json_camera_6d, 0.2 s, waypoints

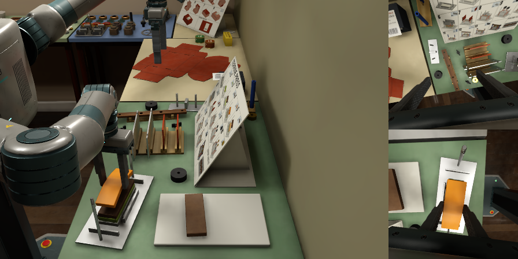R -222 145 994, 2 84 54, -98 -9 17, 53. L -121 -276 1289, 1 84 54, -6 54 -84, 128. Base. Camera 758, -1 -84 -54
{"right": {"position": [-0.222, 0.145, 0.994], "rotation": [-0.193, 0.534, -0.823, -0.981, -0.092, 0.170], "gripper": 0.053}, "left": {"position": [-0.121, -0.276, 1.289], "rotation": [0.998, 0.026, -0.056, -0.061, 0.541, -0.839], "gripper": 0.128}, "base": [0.000, 0.000, 0.000]}

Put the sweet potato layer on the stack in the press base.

{"right": {"position": [-0.222, 0.148, 0.996], "rotation": [-0.192, 0.534, -0.824, -0.981, -0.091, 0.170], "gripper": 0.052}, "left": {"position": [-0.121, -0.276, 1.289], "rotation": [0.998, 0.026, -0.056, -0.061, 0.541, -0.839], "gripper": 0.128}, "base": [0.000, 0.000, 0.000]}
